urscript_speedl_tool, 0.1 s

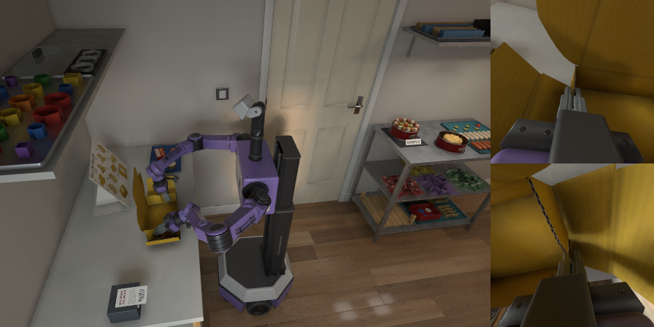R -387 1201 1245, 18 98 4, -19 0 98, 7. L -390 1186 994, -83 53 -16, -20 0 98, 6. Base. Camera 2019, 2 60 80, 100 -4 0

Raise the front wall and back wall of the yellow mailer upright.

speedl(in_tool([-0.001, 0.057, 0.002, 0.00, 0.00, 0.00]), a=5) # right
rq_move(254) # right
speedl(in_tool([0.005, 0.064, 0.007, 0.00, 0.00, 0.00]), a=5) # left
rq_move(255) # left
set_base([0.000, 0.000, 0.00])
